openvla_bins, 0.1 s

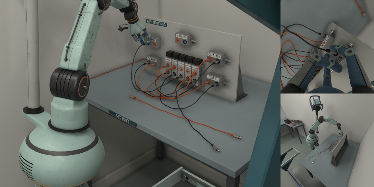R 15 -274 1914, 33 69 64, 63 -67 39, 26, tips 0 28 102, 15 8 146, -15 8 146. Base. Camera 778, -4 -90 -43

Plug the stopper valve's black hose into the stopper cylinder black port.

127 129 128 129 128 127 46 128 128 128 128 128 128 128 128 128 128 128 128
